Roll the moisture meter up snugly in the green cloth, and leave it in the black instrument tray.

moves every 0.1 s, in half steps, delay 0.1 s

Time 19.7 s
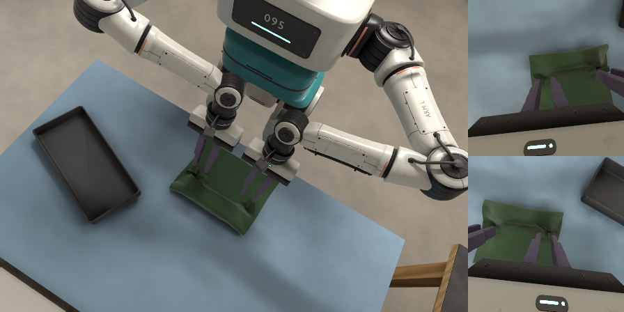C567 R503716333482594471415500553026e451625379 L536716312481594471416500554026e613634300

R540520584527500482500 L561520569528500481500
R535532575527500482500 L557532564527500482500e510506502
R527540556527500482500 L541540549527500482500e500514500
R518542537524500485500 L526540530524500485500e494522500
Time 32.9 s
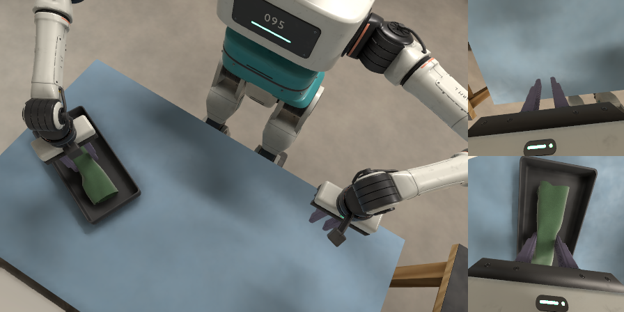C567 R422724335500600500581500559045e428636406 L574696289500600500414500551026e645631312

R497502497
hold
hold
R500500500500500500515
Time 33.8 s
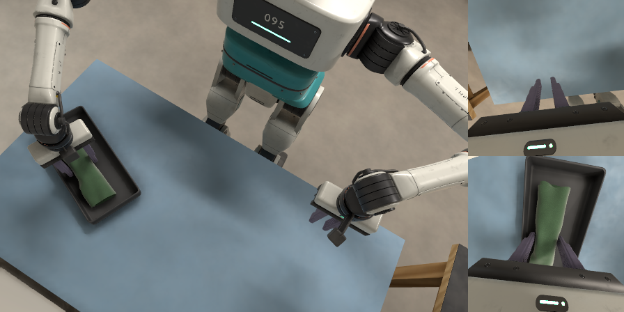C567 R420725333500600500581500559060e429637405 L574696289500600500414500551026e645631312

R500478500
R500442500e499464508
R505418503
R513414510
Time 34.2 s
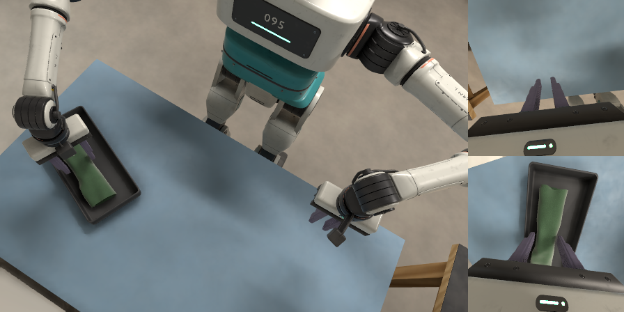C567 R420717333500600500581501559060e428634405 L574697289500600500414500551026e645631312

R526420518
R539430530
R550438537
R555442540
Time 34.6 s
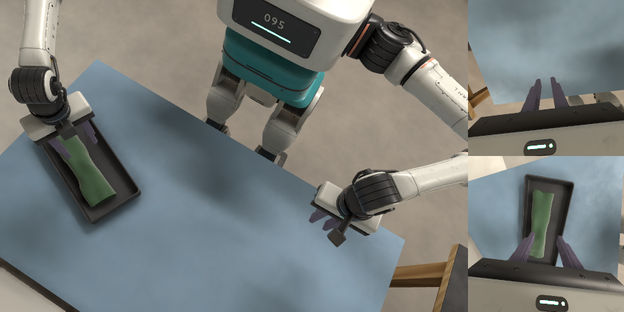C567 R427700338499600500581501559060e427625412 L574696289500600500414500551026e645631312

R543458532
R521482516
R505498503
hold
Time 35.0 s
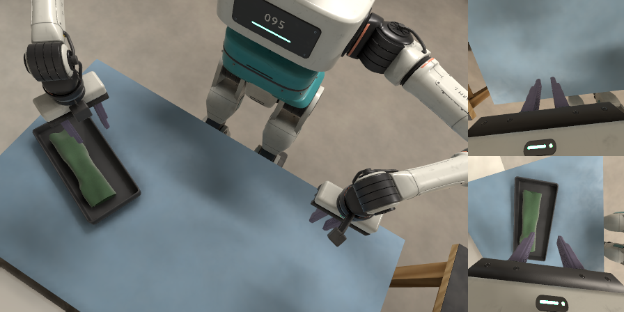C567 R434693343499600500581501559060e426621418 L574696289500600500414500551026e645631312

hold
R500500500
hold
hold
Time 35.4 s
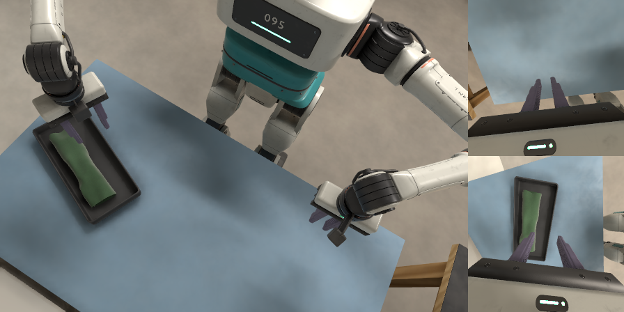C567 R434693343500600500581500559060e426621418 L574696289500600500414500551026e645631312

hold
hold
hold
hold
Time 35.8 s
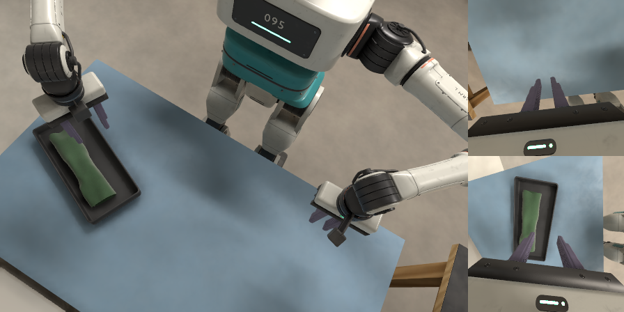C567 R434693343500600500581500559060e426621418 L574696289500600500414500551026e645631312

done
